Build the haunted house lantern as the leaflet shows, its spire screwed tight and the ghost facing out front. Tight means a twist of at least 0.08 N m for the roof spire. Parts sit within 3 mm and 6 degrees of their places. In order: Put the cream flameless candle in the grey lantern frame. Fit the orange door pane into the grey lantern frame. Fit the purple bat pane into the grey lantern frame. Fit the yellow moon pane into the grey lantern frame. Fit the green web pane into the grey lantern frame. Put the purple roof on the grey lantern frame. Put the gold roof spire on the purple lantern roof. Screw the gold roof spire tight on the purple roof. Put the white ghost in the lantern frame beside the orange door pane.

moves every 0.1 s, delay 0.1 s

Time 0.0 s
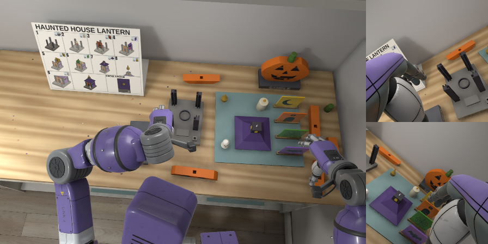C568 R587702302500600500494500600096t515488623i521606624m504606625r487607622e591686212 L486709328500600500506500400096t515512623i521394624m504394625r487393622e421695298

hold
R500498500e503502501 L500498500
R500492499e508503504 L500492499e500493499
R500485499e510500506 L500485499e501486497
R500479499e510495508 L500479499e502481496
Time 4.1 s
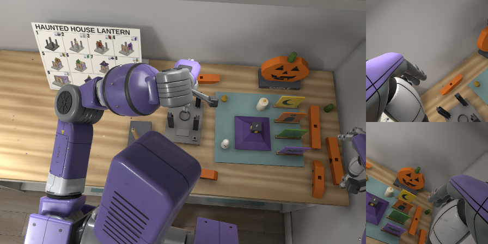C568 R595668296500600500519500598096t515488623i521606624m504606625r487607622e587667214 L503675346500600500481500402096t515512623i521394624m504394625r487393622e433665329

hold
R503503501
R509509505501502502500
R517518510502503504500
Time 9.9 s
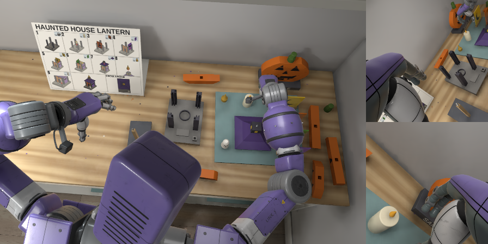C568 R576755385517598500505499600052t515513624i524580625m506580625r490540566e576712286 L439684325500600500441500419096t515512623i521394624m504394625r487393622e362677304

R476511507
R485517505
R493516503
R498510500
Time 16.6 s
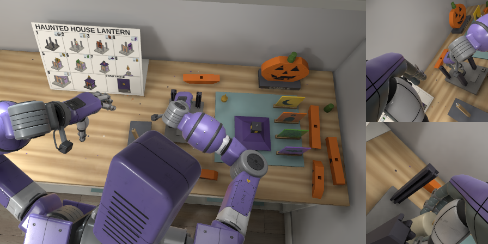C568 R499765371518598499510499599031t515523624i524570625m506569625r490543556e550724302 L439684325500600500441500419096t515512623i521394624m504394625r487393622e362677304

R500508500
R501508500
R500507500
R500505500
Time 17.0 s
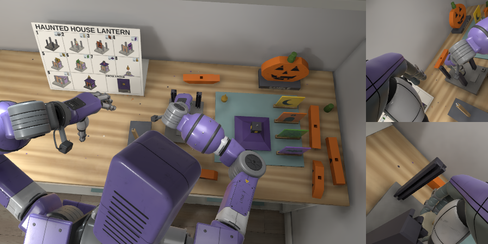C568 R499769371519598499511499599031t515523624i524570625m506569625r490543556e549725302 L439684325500600500441500419096t515512623i521394624m504394625r487393622e362677304

hold
hold
Rt501510498i500495500m500495499
R500499500t500503500i500498500m500498500
R500498500t500499500i500501500m500501500
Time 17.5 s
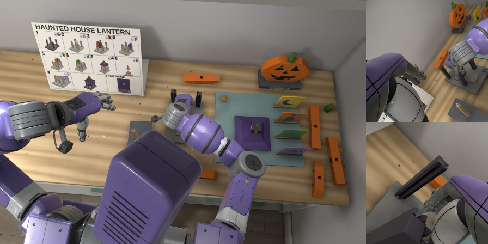C568 R499769371519598499511499599032t515523624i524570625m506570625r490543556e548726302 L439684325500600500441500419096t515512623i521394624m504394625r487393622e362677304

R500495500t500499500
R500484500t500499500i500502500m500502500
R501472500t500498500i500503500m500502500
R501458500t500494500i500506500m500506500r500499502e503479508
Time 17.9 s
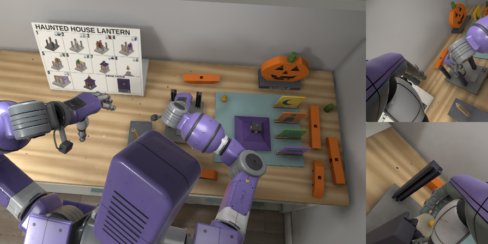C568 R499765371519598499511499599036t515521625i524572625m506572626r490543556e549725302 L439684325500600500441500419096t515512623i521394624m504394625r487393622e362677304

R504452500t500494500i500506500m500507500r500499505e506475508
R519457499500499501500r500497506
R537468497500498502500r500498506
R550478496501498503500r500499505
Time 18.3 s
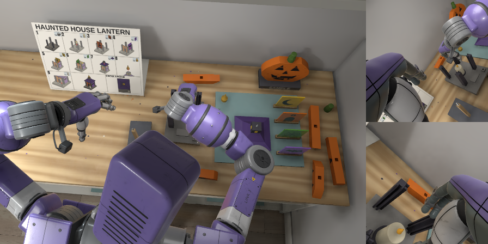C568 R505746371518598499510499600048t515515625i524578625m506579626r490541561e552716304 L439684325500600500441500419096t515512623i521394624m504394625r487393622e362677304

R554487496501498503500
R555493496501498503500r500500502e538494470
R556495496501498503500e536494467
R557497496502499502500e532495466
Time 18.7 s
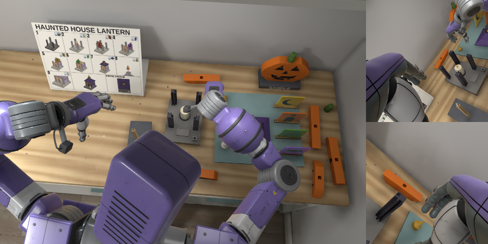C568 R528741369513599502507497600049t515515625i524578625m506579626r490540566e569713293 L439684325500600500441500419096t515512623i521394624m504394625r487393622e362677304

R557499496502499502500
R557501496501498503500
R556502497501498503500
R556503497501498502500
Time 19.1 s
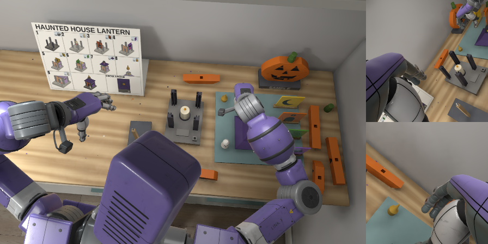C568 R552741368509599504504495600049t515515625i524578625m506579626r490540566e581711279 L439684325500600500441500419096t515512623i521394624m504394625r487393622e362677304

R557504496501499502500
R556505496502499503500
R556506496502498503500e509495482
R556507496501498502500e507493485
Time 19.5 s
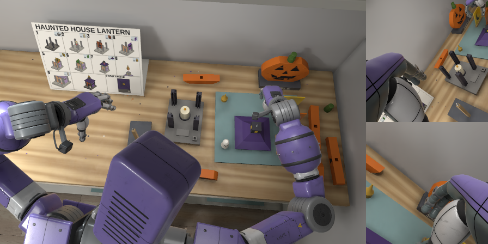C568 R576743366505600506502494600049t515515625i524578625m506579626r490540566e587710268 L439684325500600500441500419096t515512623i521394624m504394625r487393622e362677304

R555508497501499502500
R552511497502499502500
R546513497502498502500
R534514498
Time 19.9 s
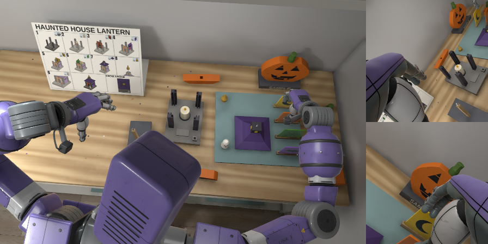C568 R599747365502600508500492600049t515515625i524578625m506579626r490540566e589709264 L439684325500600500441500419096t515512623i521394624m504394625r487393622e362677304

R521513500501499501500
R511509500
hold
hold
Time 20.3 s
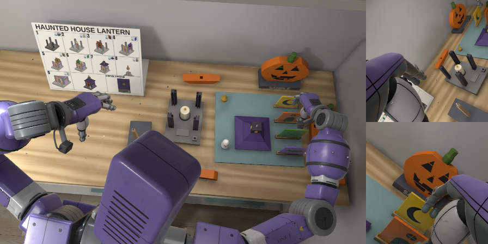C568 R607751365500600509499491600049t515515625i524578625m506579626r490540566e588710266 L439684325500600500441500419096t515512623i521394624m504394625r487393622e362677304

hold
R499505500t500503500i500497500m500497500
R499509501499500500500t500509500i500492500m500491500
R500511501t500512500i500488500m500488500
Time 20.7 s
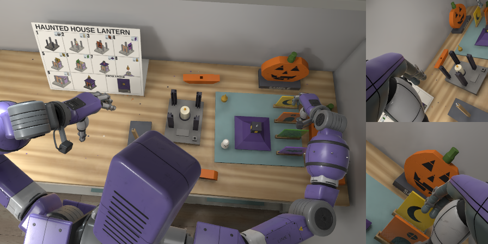C568 R607753365500600509499491600045t515516625i524576625m506577626r490540566e588711266 L439684325500600500441500419096t515512623i521394624m504394625r487393622e362677304

R500511501t500512500i500488500m500488500
R500514501500501499500t500503499i499498500m500498499
R500516501t501507498i499496499m500496498r500500498
R500511500t500503500i500498500m500497500r500500501
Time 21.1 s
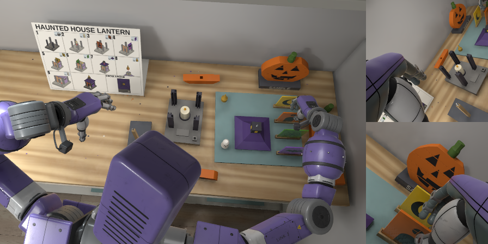C568 R607758365501600508499492600024t515528624i524566625m506566625r490540566e587712267 L439684325500600500441500419096t515512623i521394624m504394625r487393622e362677304

Rt500503500i500497500m500498500r500501500
Rt500505499i500497499m500497499r500501498
Rt500499500i500499500m501500500r500500501
Rt500503501i498498500m499497500r500499501
Rt500504500i498496499m499495498
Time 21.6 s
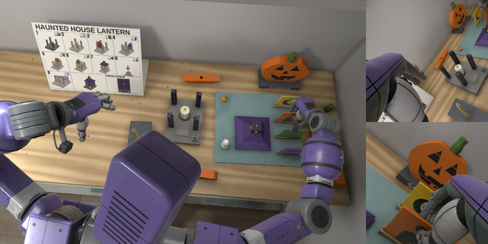C568 R607760365501600508499492600015t515532624i523562625m507562625r490540565e587714267 L439684325500600500441500419096t515512623i521394624m504394625r487393622e362677304

Rt500506500i498495499
Rt501507499i499495499m499495498
Rt501507498i500495498m499496498
Rt501508498i500495498m499496498
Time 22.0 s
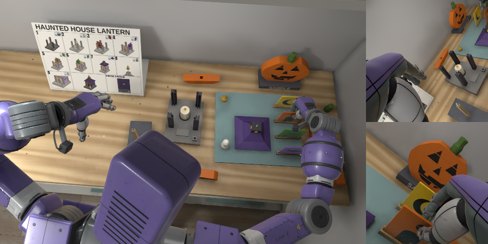C568 R607760365501600508499492600002t516539624i521557624m505556622r490540566e587714267 L439684325500600500441500419096t515512623i521394624m504394625r487393622e362677304

Rt501508498i500495498m500496498
Rm500496498
Rt500509497
Ri499495498m500495498
hold
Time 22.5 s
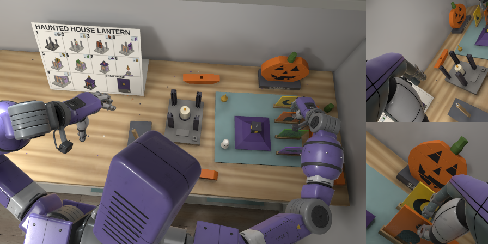C568 R607760365501600508499492600000t516540624i522556623m504555621r490540566e587714267 L439684325500600500441500419096t515512623i521394624m504394625r487393622e362677304

hold
R500493500
R500485499
R500482499
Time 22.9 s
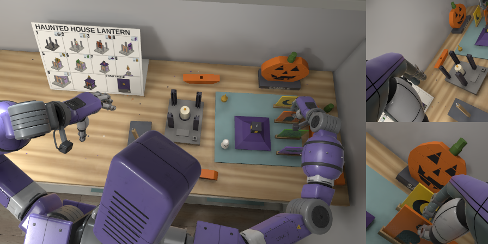C568 R607758365501600508499492600000t516540624i521556623m504555622r490540566e587713267 L439684325500600500441500419096t515512623i521394624m504394625r487393622e362677304

R500483499
R500490500
hold
R500500500
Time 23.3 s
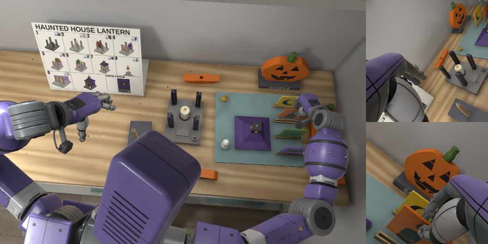C568 R607752365501600508499492600000t516540624i521556623m504554621r490540566e588711266 L439684325500600500441500419096t515512623i521394624m504394625r487393622e362677304

hold
R499498500
R491491499499500500500
R480482499
R467477498498500499500
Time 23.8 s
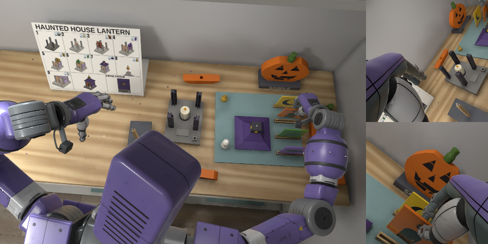C568 R605751365501600508499492600000t516540624i521556623m504554621r490540566e588710266 L439684325500600500441500419096t515512623i521394624m504394625r487393622e362677304

R456475497e504490495
R451477497498500499500e502492500
R449479498497500499500e500493503
R447481498
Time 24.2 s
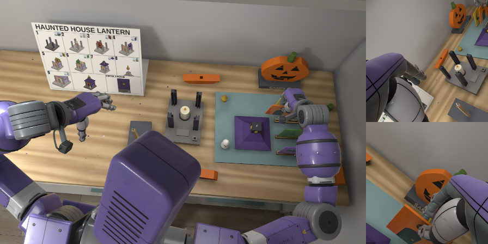C568 R588740364503600506499494600000t516540624i521556623m504554621r490540566e590707264 L439684325500600500441500419096t515512623i521394624m504394625r487393622e362677304

R447481497498500500500
R446482497497500499500
R447482497
R445483497498499499500
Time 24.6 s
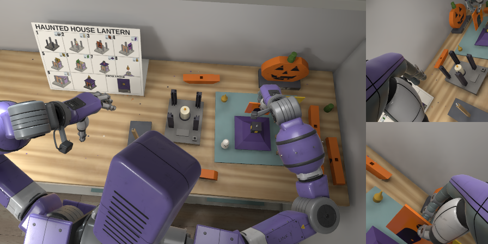C568 R566732362504600502500498600000t516540624i521556623m504554621r490540566e588705269 L439684325500600500441500419096t515512623i521394624m504394625r487393622e362677304

R445484497497499499500
R445486498497500499500e483494531
R446487498498500499500e481492531
R446488497498500499500
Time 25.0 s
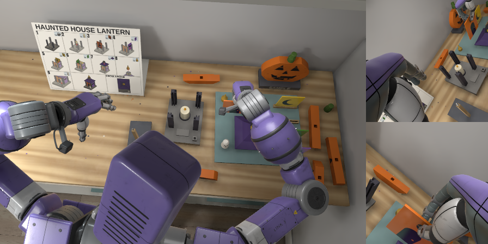C568 R542726361506600499500501600000t516540624i521556623m504554621r490540566e582704281 L439684325499600500441500419096t515512623i521394624m504394625r487393622e362677304

R445489497497500499500
R444491497497500499500
R444493497498500499500
R448498497498500499500
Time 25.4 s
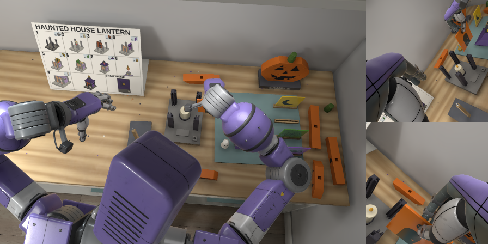C568 R518721359508600496500504600000t516540624i521556623m504554621r490540566e570701295 L439684325499600500441500419096t515512623i521394624m504394625r487393622e362677304

R454503498498499500500e469496523
R466510498498499500500e477500515
R481513499e487504507
R491510499500500500500
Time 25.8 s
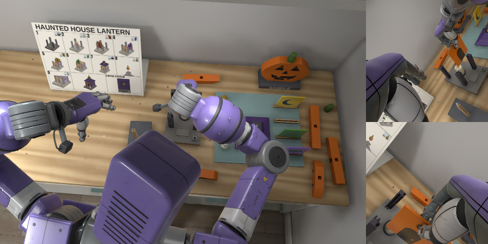C568 R499722358509599493499507600000t516540624i521556623m504554621r490540566e557700305 L439684325500600500441500419096t515512623i521394624m504394625r487393622e362677304

hold
R500501500
hold
hold
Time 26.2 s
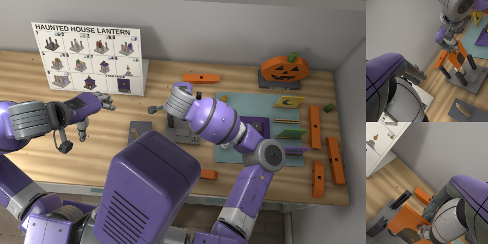C568 R496725358509599493499507600000t516540624i521556623m504554621r490540566e556701305 L439684325500600500441500419096t515512623i521394624m504394625r487393622e362677304

R500502500499501499500
R499505501
R498507501500500499500
R498507501
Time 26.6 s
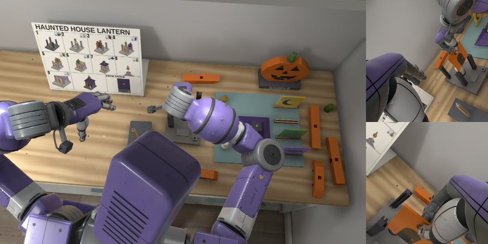C568 R496726358510599492500508600000t516540624i521556623m504554621r490540566e555702306 L439684325500600500441500419096t515512623i521394624m504394625r487393622e362677304

R497506500
R497505500
R500506500500500502500
R504509500500500504500
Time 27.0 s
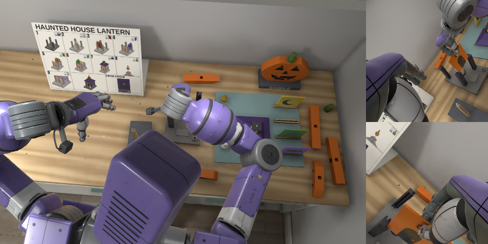C568 R495729358510599492500508600000t516540624i521556623m504554621r490540566e555703306 L439684325500600500441500419096t515512623i521394624m504394625r487393622e362677304

R507515499501500506500
R509522499501500507500
R507532499501500505500
R504540499500500503500
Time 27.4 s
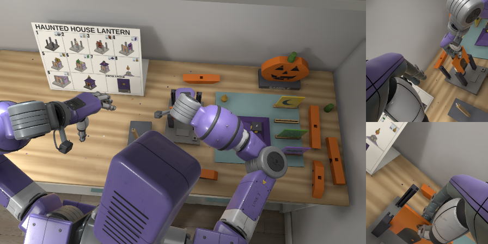C568 R498736358502600493500507600000t516540624i521556623m504554621r490540566e559709302 L439684325500600500441500419096t515512623i521394624m504394625r487393622e362677304

R501540500e505518491
R500535500
R500526500
R500517500
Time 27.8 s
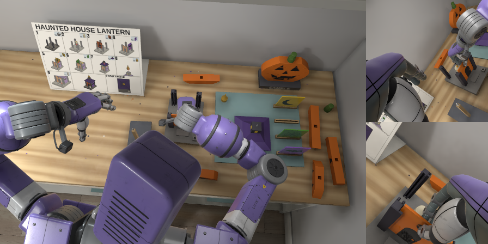C568 R498753358500600492499508600000t516540624i521556623m504554621r490540566e562717298 L439684325500600500441500419096t515512623i521394624m504394625r487393622e362677304

R500509500
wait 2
R500500500t500507498i500497499m500497499
R500499500t500502500i500499500m500499500
R500498500t500499500i500501500m500501500
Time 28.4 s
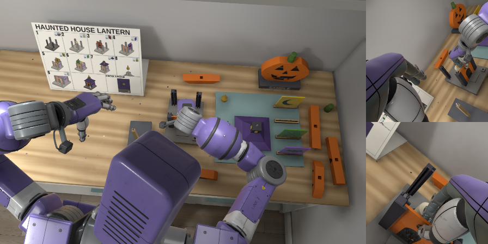C568 R498756358500600493499507600000t516540624i521556623m504554621r490540566e562719297 L439684325500600500441500419096t515512623i521394624m504394625r487393622e362677304

R501495500t500499500i500501500m500501500
R503484499501500499500t500498500i500502500m500502500
R507474498t500498500i500502500m500503500
R522473494501500497500i500502500m500502500
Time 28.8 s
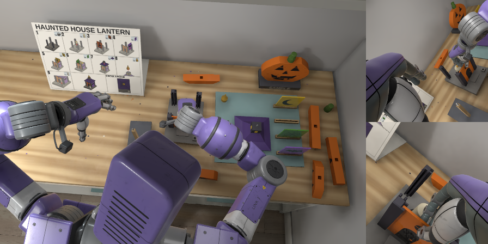C568 R499753358501600493499507600004t516538624i521557624m504555622r490540566e562718297 L439684325500600500441500419096t515512623i521394624m504394625r487393622e362677304

R539477489501500495500t500495500i501503501m501503502
R550483486502500495500t500495500i502503501m502503502e535485472
R552489485502500495500i502502501m502504502e536487466
R552494485502500495500t500498500i501502501m501503502e532490463
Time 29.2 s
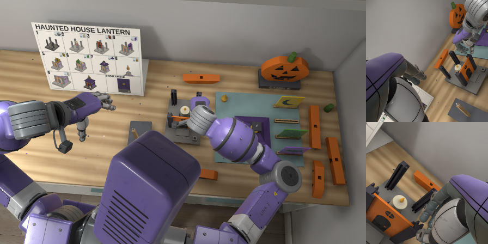C568 R514743354506600496500504600012t515533624i522561624m505559623r490540566e572712290 L439684325500600500441500419096t515512623i521394624m504394625r487393622e362677304

R554497485502500495500i501501501e530491459
R555499485502500495500t500499500m500501501
R553499485502500495500
R554500485502500495500m500501500
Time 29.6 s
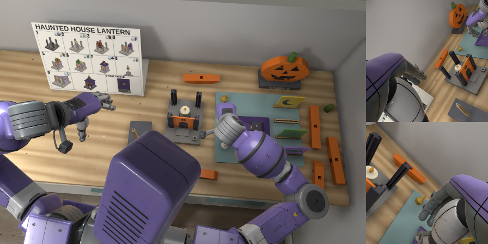C568 R537741348513599500500500600016t515532624i524562625m506562625r490540566e585708273 L439684325500600500441500419096t515512623i521394624m504394625r487393622e362677303

R552502485502500495500
R554503485502500495500
R553504485502500495500
R553505486502501495500
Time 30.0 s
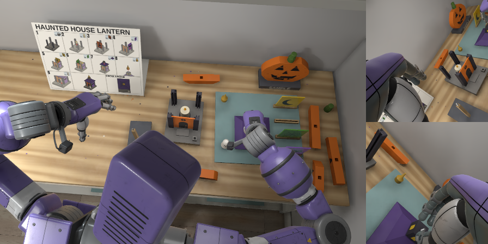C568 R561742341521598503499497600017t515531624i524562625m506563625r490540566e593703253 L439684325500600500441500419096t515512623i521394624m504394625r487393622e362677303

R553506486502500495500
R553508485502500495500
R552509485502500495500
R549511487502500496500
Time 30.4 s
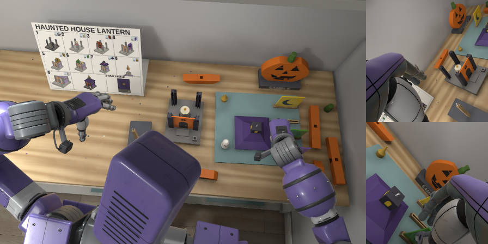C568 R584744335528596506499494600017t515531624i524562625m506563625r490540566e595697237 L439684325500600500441500419096t515512623i521394624m504394625r487393622e362677303

R544512489502500496500
R532514491502500496500
R521514494
R510509497
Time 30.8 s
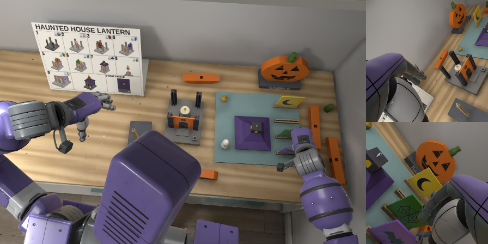C568 R603749330534594508499491600017t515531624i524562625m506563625r490540566e595693229 L439684325500600500441500419096t515512623i521394624m504394625r487393622e362677303

hold
hold
hold
hold
R499508502
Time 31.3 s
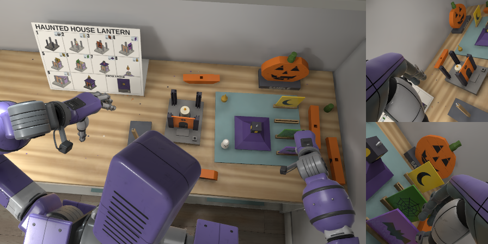C568 R605752330534593509499491600017t515531624i524562625m506563625r490540566e595693228 L439684325500600500441500419096t515512623i521394624m504394625r487393622e362677303

R499517503500501499500
R500521502
R500517501500500500500
R500510500
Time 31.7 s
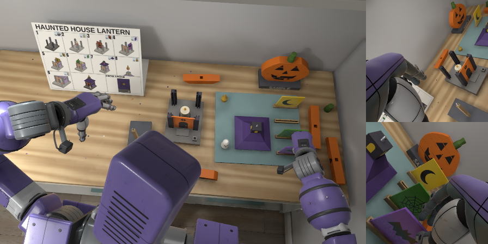C568 R605757330535593508500491600017t515531624i524562625m506563625r490540566e595695230 L439684325500600500441500419096t515512623i521394624m504394625r487393622e362677303

hold
hold
R500500500
Rt500503500i498498500m499497500
Rt500506500i498495499m499495498
